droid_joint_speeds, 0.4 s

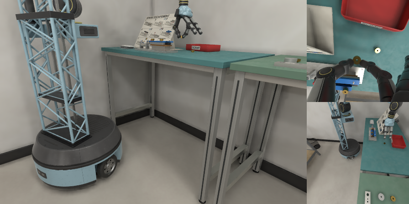R joints 53 37 -1 93 1 51 52, 483 -577 960, 0 0 -100, -27 -96 0, 14, tips 0 -23 175, 30 126 155, 0 14 177, -30 126 156. Torso joints 480. Base. Camera -734 -1065 951, 81 47 -35, 50 -86 1

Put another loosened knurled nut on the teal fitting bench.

[-0.11, 0.19, -0.13, -0.02, 0.14, -0.17, 0.46, 1.00, 0.000, 0.000, 0.000, 0.000, 0.000, 0.000, 0.000, 0.000, 0.000, 0.000, 0.000, 0.000, 0.000, 0.000, 0.000, 0.000]
